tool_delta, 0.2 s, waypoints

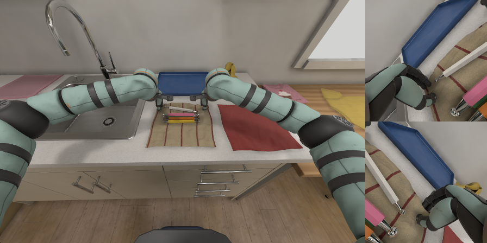R 97 372 433, 0 100 0, 0 0 100, 17, tips 14 28 102, 18 56 104, 3 61 104. L -106 371 431, 0 100 0, 1 0 -100, 19, tips 14 -27 102, 18 -56 104, 3 -61 104. Base. Head 0 35. Camera 1293, 0 73 68, 100 0 0

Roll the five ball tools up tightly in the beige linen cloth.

R499498501500500500489t501506498i500494500m500495500 L500500500500500500488t501494498i500506499m500506499 B500500500
